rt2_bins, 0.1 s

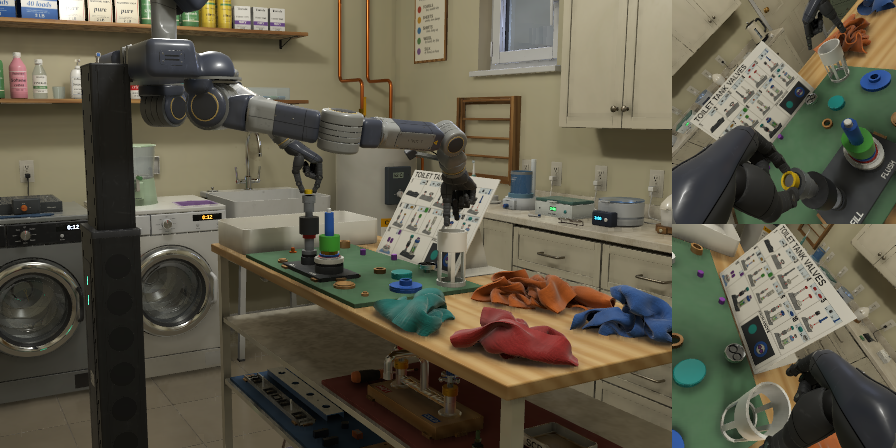R 670 -317 184, 0 0 -100, 77 64 0, 64, tips 15 -7 124, 15 100 125, 6 43 74, -10 40 66, -21 39 60. L 441 43 240, 0 0 -100, -93 35 0, 10, tips 15 -28 124, 15 -62 126, 7 -45 62, -10 -43 56, -22 -41 51. Base. Camera -468 -1840 451, 46 87 -15, 88 -47 0

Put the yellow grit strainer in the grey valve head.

0 128 128 128 128 128 128 86 128 128 128 128 128 128 128 128 128 128 128 128 128 128 128 128 128 126 128 128 128 255 128 128 128 128 128 128 128 128 128 128 128 128 128 128 128 128 128 128
